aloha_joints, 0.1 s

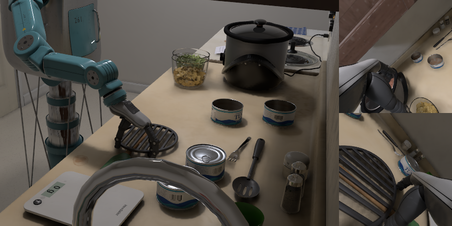R joints 50 47 -24 52 -130 55 170, 590 -549 18, -1 -10 -100, 100 -8 0, 94, tips 15 -8 123, 21 95 126, 4 106 125. L joints 100 -4 -48 64 40 -108 47, 570 -1 380, 0 0 -100, -100 0 0, 96, tips 15 12 123, 21 -106 124, 4 -106 125. Torso joints 369. Camera 987 -1479 573, -28 87 -40, 94 33 4
[1.749, -0.065, -0.834, 1.119, 0.695, -1.887, 0.818, 1.00, 0.015, 0.012, 0.123, 0.021, -0.106, 0.124, 0.004, -0.106, 0.125, 0.864, 0.815, -0.420, 0.909, -2.265, 0.964, 2.959, 0.98, 0.015, -0.008, 0.123, 0.021, 0.095, 0.126, 0.004, 0.106, 0.125, 0.369]

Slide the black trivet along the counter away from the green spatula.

[1.749, -0.065, -0.834, 1.119, 0.695, -1.887, 0.818, 1.00, 0.015, 0.012, 0.123, 0.021, -0.106, 0.124, 0.004, -0.106, 0.125, 0.863, 0.815, -0.421, 0.911, -2.265, 0.964, 2.959, 0.96, 0.017, -0.008, 0.123, 0.022, 0.092, 0.127, 0.004, 0.106, 0.126, 0.369]
